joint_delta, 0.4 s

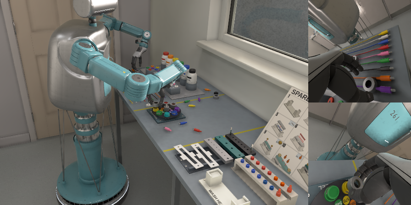R joints 80 37 -78 94 112 -95 -94, 406 -147 67, 0 0 -100, -88 48 0, 29, tips 15 24 124, 24 68 125, 7 68 125. L joints 96 95 -106 101 120 -88 -119, 280 459 46, 0 0 -100, 48 88 0, 55, tips 15 -12 125, 24 -82 126, 6 -82 125. Torso joints 263. Base. Camera 388 -1457 725, 1 89 -45, 100 0 1

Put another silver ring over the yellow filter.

R500504500499500490488485t500508499i500497499m500496499 L500500500500500500500499t500500500i500500500m500500500
